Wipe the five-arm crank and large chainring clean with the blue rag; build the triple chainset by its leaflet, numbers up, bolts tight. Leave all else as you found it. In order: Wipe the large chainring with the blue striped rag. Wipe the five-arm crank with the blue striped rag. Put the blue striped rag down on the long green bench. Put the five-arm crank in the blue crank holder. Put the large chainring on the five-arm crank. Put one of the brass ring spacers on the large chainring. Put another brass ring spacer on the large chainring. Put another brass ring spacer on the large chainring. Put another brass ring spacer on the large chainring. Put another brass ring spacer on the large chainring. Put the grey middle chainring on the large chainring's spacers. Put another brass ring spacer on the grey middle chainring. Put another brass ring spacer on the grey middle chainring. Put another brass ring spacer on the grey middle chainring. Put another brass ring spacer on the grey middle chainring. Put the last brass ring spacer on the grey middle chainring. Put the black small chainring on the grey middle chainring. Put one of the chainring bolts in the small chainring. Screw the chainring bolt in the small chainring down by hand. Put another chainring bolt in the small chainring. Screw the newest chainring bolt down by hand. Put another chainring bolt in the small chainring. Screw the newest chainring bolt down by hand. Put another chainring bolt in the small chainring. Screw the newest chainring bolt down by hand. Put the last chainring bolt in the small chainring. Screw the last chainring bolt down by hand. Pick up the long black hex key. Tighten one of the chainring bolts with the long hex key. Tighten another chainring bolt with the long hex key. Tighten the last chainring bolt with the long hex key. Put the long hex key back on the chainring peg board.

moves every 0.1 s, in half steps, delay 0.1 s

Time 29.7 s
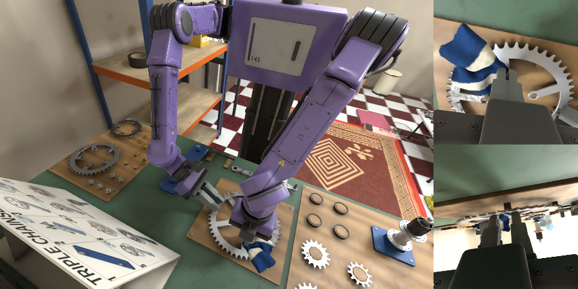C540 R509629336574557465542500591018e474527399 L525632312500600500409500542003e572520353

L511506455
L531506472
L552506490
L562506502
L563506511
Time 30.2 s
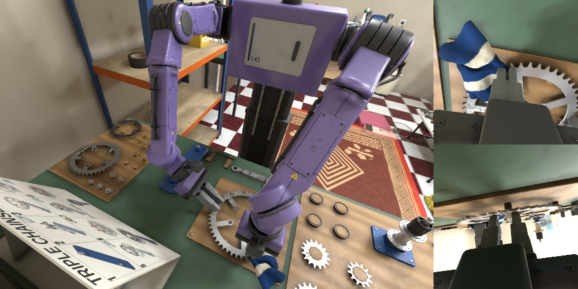C540 R509629336574557465542500591018e474527399 L530632305500600500409500542003e575523350

L558506516
L531506509
L494506493
L487506490
L504506500
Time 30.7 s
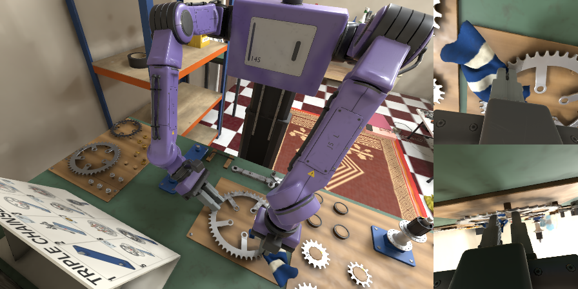C540 R509629336574557465542500591018e474527399 L537632307500600500409500542003e579518349

L533506514
L546506524
L548506531
L543506536
L538506538
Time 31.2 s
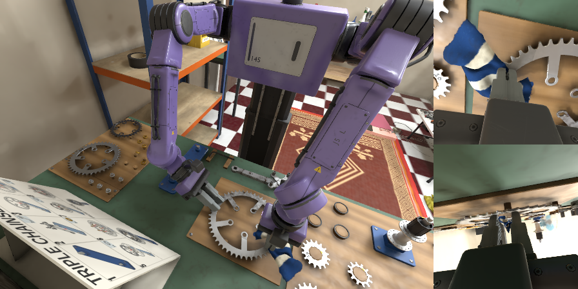C540 R509629336574557465542500591018e474527399 L543632311500600500409500542003e581514350

L533506540
L513506536
L487506531
L453506530
L426506536
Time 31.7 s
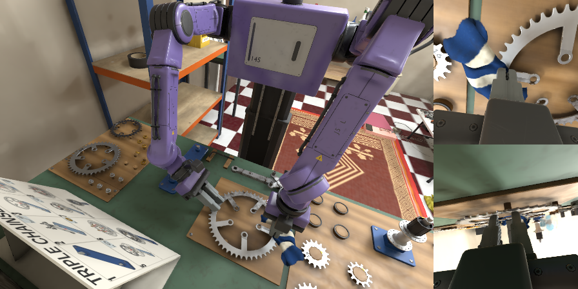C540 R509629336574557465542500591018e474527399 L546632319500600500409500542003e581508352

L433506530
L457506519
hold
L498506499
hold
